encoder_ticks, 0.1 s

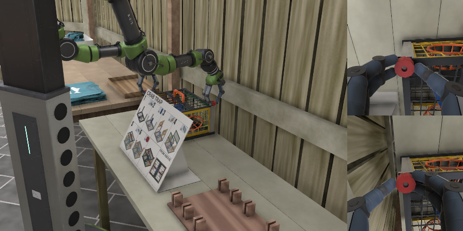R joints 20 13 77 -9 -52 -165, 575 -414 953, -2 2 -100, -85 52 3, 24, tips 0 -22 146, 12 19 147, -12 20 147. L joints -29 16 73 10 -51 163, 554 -55 952, -2 2 -100, 74 -67 -2, 24, tips 0 22 146, 12 -19 147, -12 -20 147. Torso joints 832. Base. Camera -1006 -1081 1582, 81 45 -38, 49 -87 0
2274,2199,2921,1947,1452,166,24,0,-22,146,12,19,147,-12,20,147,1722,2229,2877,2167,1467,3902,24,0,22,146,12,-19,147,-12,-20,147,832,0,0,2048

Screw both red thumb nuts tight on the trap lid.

2262,2204,2913,1863,1428,307,22,0,-23,145,12,15,147,-12,19,147,1731,2234,2870,2230,1449,3797,21,0,19,145,12,-15,147,-12,-17,147,832,0,0,2048
